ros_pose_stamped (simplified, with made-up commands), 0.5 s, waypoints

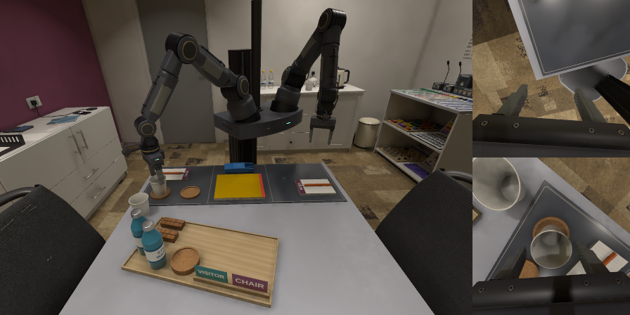R 138 -657 92, 0 0 -100, -99 -10 0, 81. L 364 95 133, -1 0 -100, -82 -57 1, 76. Base. Camera 982 -809 581, -74 49 -46, 56 83 -3
right_pose: {position: {x: 0.1382, y: -0.6571, z: 0.0916}, orientation: {x: 0.742, y: -0.671, z: -0.002, w: 0.001}}
right_gripper: {position: 0.0806}
left_pose: {position: {x: 0.3637, y: 0.0947, z: 0.1326}, orientation: {x: 0.887, y: -0.461, z: -0.002, w: 0.002}}
left_gripper: {position: 0.0760}
base: {forward: 0.0000, left: 0.0000, turn_left: 0.000}

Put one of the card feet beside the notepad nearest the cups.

right_pose: {position: {x: 0.1443, y: -0.6575, z: 0.1100}, orientation: {x: 0.753, y: -0.658, z: 0.002, w: -0.003}}
right_gripper: {position: 0.0932}
left_pose: {position: {x: 0.3638, y: 0.0948, z: 0.1326}, orientation: {x: 0.887, y: -0.461, z: -0.002, w: 0.003}}
